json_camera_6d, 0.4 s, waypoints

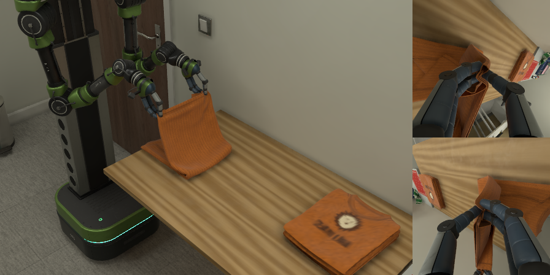R -192 -96 2015, 44 88 16, -62 16 77, 0, tips 0 -8 146, 12 6 147, -12 6 147. L -13 -195 2154, 49 84 21, 69 -22 -69, 0, tips 0 7 146, 12 -6 147, -12 -6 147. Base. Camera 2109, 0 -82 -58
{"right": {"position": [-0.192, -0.096, 2.015], "rotation": [-0.654, 0.436, -0.618, -0.618, 0.164, 0.769], "gripper": 0.000, "thumb": [0.000, -0.008, 0.146], "index": [0.012, 0.006, 0.147], "middle": [-0.012, 0.006, 0.147]}, "left": {"position": [-0.013, -0.195, 2.154], "rotation": [0.536, -0.486, 0.690, 0.688, -0.223, -0.691], "gripper": 0.000, "thumb": [0.000, 0.007, 0.146], "index": [0.012, -0.006, 0.147], "middle": [-0.012, -0.006, 0.147]}, "base": [0.000, 0.000, 0.000]}

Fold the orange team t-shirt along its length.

{"right": {"position": [-0.202, -0.081, 2.041], "rotation": [-0.654, 0.434, -0.619, -0.629, 0.143, 0.764], "gripper": 0.000, "thumb": [0.000, 0.023, 0.127], "index": [0.012, -0.018, 0.134], "middle": [-0.012, -0.018, 0.134]}, "left": {"position": [-0.026, -0.177, 2.177], "rotation": [0.536, -0.489, 0.689, 0.690, -0.216, -0.691], "gripper": 0.000, "thumb": [0.000, -0.023, 0.127], "index": [0.012, 0.017, 0.134], "middle": [-0.012, 0.017, 0.134]}, "base": [0.000, 0.000, 0.000]}
